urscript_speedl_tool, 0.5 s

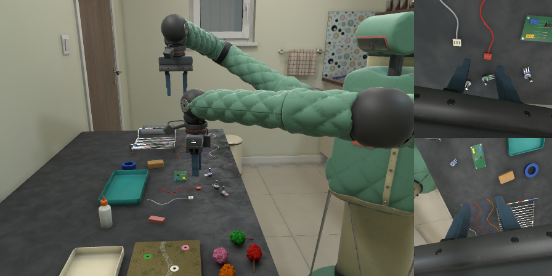R -104 174 1097, 0 100 0, -100 0 -6, 43. L -34 389 927, 0 100 0, 10 0 99, 42. Camera 464, 0 30 96, 100 1 0

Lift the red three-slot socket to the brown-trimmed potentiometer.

speedl(in_tool([0.000, -0.002, -0.002, 0.00, 0.00, 0.00]), a=5) # right
rq_move(156) # right
speedl(in_tool([-0.001, 0.002, 0.001, 0.00, 0.00, 0.01]), a=5) # left
rq_move(158) # left
